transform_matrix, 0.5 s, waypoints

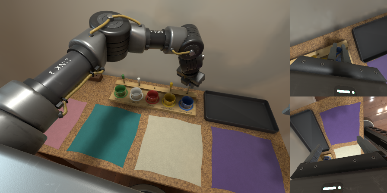R 400 -330 1093, 0 0 -100, -100 -1 0, 110. L 643 -63 954, 37 -21 -90, -49 -87 0, 14. Base. Head 16 51. Camera 124 20 1447, 61 17 -78, 27 -96 0
right matrix: 0.008 -1.000 0.004 0.400 -1.000 -0.008 -0.004 -0.330 0.004 -0.004 -1.000 1.093; gripper: 0.110
left matrix: 0.786 -0.493 0.373 0.643 -0.447 -0.870 -0.208 -0.063 0.427 -0.003 -0.904 0.954; gripper: 0.014
base: 0.000 0.000 0.000
head: 0.275 0.889

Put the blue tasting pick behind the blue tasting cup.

left matrix: 0.786 -0.493 0.373 0.641 -0.447 -0.870 -0.208 -0.063 0.427 -0.003 -0.904 0.946; gripper: 0.010
